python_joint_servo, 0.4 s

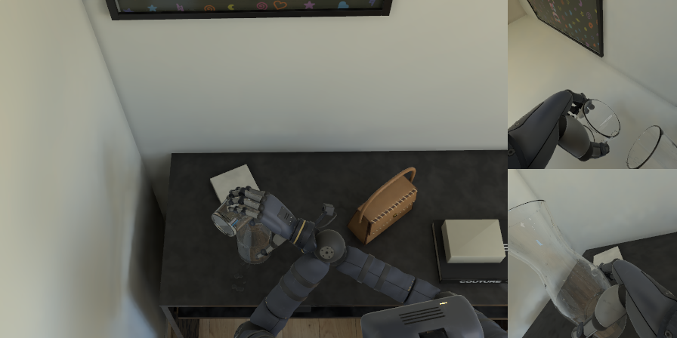R joints 36 -5 -64 72 -159 23 -96, 503 288 86, -13 90 -42, 99 14 0, 96, tips 15 -15 122, 21 104 125, 5 98 126, -12 97 122, -28 104 102. L joints 23 13 -32 125 -84 -101 25, 466 315 324, 21 88 -43, -40 -32 -86, 68, tips 18 -6 124, 21 -90 125, 4 -89 125, -13 -87 122, -28 -83 109. Torso joints 671. Camera -163 239 1625, 49 3 -87, 1 -100 -3
right.servo_j([0.628, -0.090, -1.121, 1.256, -2.772, 0.399, -1.678])
right.gripper.move(0.096)
right.move_thumb(0.015, -0.015, 0.122)
right.move_index(0.021, 0.104, 0.125)
right.move_middle(0.005, 0.098, 0.126)
right.move_ring(-0.012, 0.097, 0.122)
right.move_little(-0.028, 0.104, 0.102)
left.servo_j([0.395, 0.228, -0.561, 2.177, -1.457, -1.761, 0.434])
left.gripper.move(0.068)
left.move_thumb(0.018, -0.006, 0.124)
left.move_index(0.021, -0.090, 0.125)
left.move_middle(0.004, -0.089, 0.125)
left.move_ring(-0.013, -0.087, 0.122)
left.move_little(-0.028, -0.083, 0.109)
torso.move(0.671)

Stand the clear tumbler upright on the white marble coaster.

right.servo_j([0.631, -0.084, -1.122, 1.262, -2.767, 0.401, -1.678])
right.move_thumb(0.015, -0.030, 0.113)
right.move_index(0.021, 0.123, 0.114)
right.move_middle(0.005, 0.121, 0.116)
right.move_ring(-0.012, 0.120, 0.114)
right.move_little(-0.029, 0.120, 0.090)
left.servo_j([0.269, 0.219, -0.419, 2.330, -1.314, -1.655, 0.748])
left.gripper.move(0.053)
left.move_thumb(0.018, -0.048, 0.115)
left.move_index(0.020, -0.066, 0.123)
left.move_middle(0.005, -0.075, 0.123)
left.move_ring(-0.012, -0.083, 0.122)
